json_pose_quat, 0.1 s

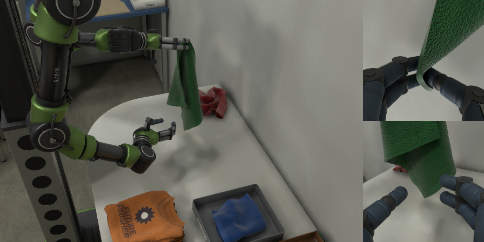R 349 -16 170, 80 58 -17, 59 -81 0, 39, tips 0 -28 146, 12 27 147, -12 27 147. L 453 73 448, 94 -33 -5, 27 86 -43, 0, tips 0 4 141, 12 -7 144, -12 -6 144. Base. Camera 61 -1103 1152, 23 72 -65, 95 -30 0
{"right": {"position": [0.349, -0.016, 0.170], "rotation": [0.199, -0.728, -0.238, -0.611], "gripper": 0.039, "thumb": [0.000, -0.028, 0.146], "index": [0.012, 0.027, 0.147], "middle": [-0.012, 0.027, 0.147]}, "left": {"position": [0.453, 0.073, 0.448], "rotation": [0.637, -0.040, 0.725, -0.260], "gripper": 0.000, "thumb": [0.000, 0.004, 0.141], "index": [0.012, -0.007, 0.144], "middle": [-0.012, -0.006, 0.144]}, "base": [0.000, 0.000, 0.000]}

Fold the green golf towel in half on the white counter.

{"right": {"thumb": [0.000, -0.029, 0.146], "index": [0.012, 0.028, 0.147]}, "left": {"position": [0.453, 0.074, 0.447], "rotation": [0.624, -0.005, 0.726, -0.290], "thumb": [0.000, -0.016, 0.129], "index": [0.012, 0.011, 0.135], "middle": [-0.012, 0.011, 0.135]}}
